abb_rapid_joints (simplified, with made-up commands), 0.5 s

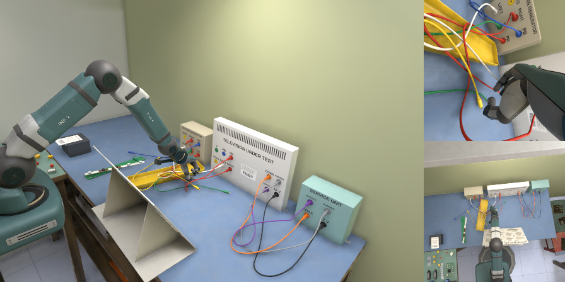R joints 2 46 103 -12 -35, 673 -26 50, 17 -35 -92, 90 44 0, 8, tips 18 30 106, 18 63 108, 7 43 74. Torso joints 623. Base. Camera 16 -795 720, 63 65 -43, 73 -68 5
MoveAbsJ [1.8,46.1,103.4,-12.1,-35.5], v10, fine, tool0;
g_MoveTo 8.1;
Set_thumb [17.9,30.3,106.5];
Set_index [17.6,63.5,108.0];
Set_middle [6.5,43.4,74.4];
Set_torso [622.7];
Set_base [0.0,0.0,0.0];

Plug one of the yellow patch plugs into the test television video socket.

MoveAbsJ [4.7,50.2,99.1,-11.6,-34.0], v80, fine, tool0;
g_MoveTo 8.3;
Set_thumb [17.8,30.5,106.5];
Set_index [17.5,63.9,107.9];
Set_middle [6.5,43.5,74.6];
